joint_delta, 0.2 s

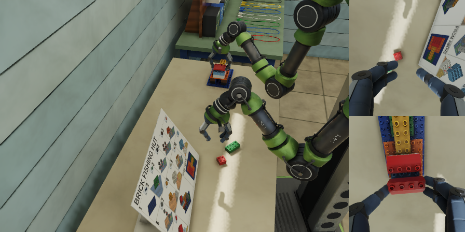R joints 52 5 123 22 -94 152, 371 -529 865, -1 0 -100, -96 27 1, 58, tips 0 -38 145, 12 37 147, -12 37 147. L joints -29 8 129 -19 -102 -160, 455 49 919, -1 0 -100, 100 1 -1, 35, tips 0 27 145, 12 -25 147, -12 -25 147. Torso joints 540. Base. Camera 575 803 1724, 3 -74 -67, -100 -1 -4

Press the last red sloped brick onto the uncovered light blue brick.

R505500476499521492485t500516498i500487498m500486498 Lt500501500i500499500m500500500 B500500500
